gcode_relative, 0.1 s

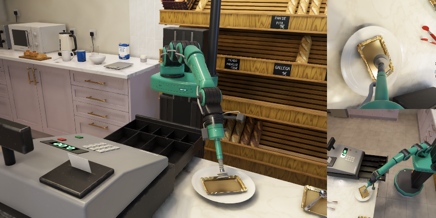R 666 495 13, 48 39 -79, 78 22 59, 40. Camera 1463 707 551, -82 -44 -36, -48 88 1

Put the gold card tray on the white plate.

G91 G1 X-9.1 Y-7.3 Z16.0 A1.1 B-1.3 C0.0 S40.0
